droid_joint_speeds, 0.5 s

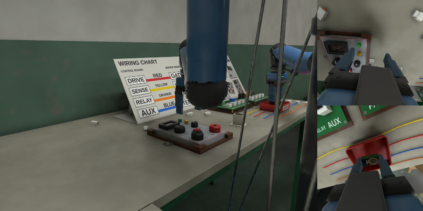R joints 5 25 79 0 -104 -35, 580 -254 55, -1 0 -100, 51 -86 -1, 48. L joints -3 -7 122 0 -115 36, 376 202 71, 0 1 -100, 54 -84 0, 86. Torso joints 647. Base. Camera -456 352 276, 97 -4 -22, -5 -100 -3

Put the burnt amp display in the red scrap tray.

[0.00, 0.00, -0.11, 0.00, 0.11, 0.00, 0.63, -0.21, 0.20, -0.21, 0.01, 0.00, 0.07, 0.08, 0.000, 0.000, 0.000, 0.000]
